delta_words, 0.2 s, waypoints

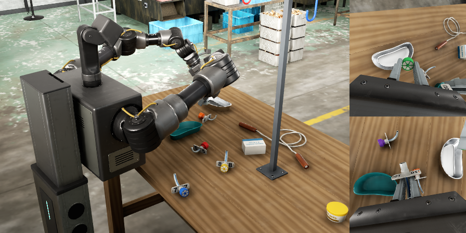R 104 835 1795, -32 86 39, 63 -11 77, 13. L 148 817 1960, 56 81 -16, -3 -18 -98, 29. Base. Camera 1749, -1 45 89, 100 2 0

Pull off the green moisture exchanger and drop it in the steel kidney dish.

R left 13 down 5 near 15 tipnear 3 ccw 4 tipright 4 close 13 L right 19 down 21 away 24 tipaway 7 ccw 5 tipright 1 close 28
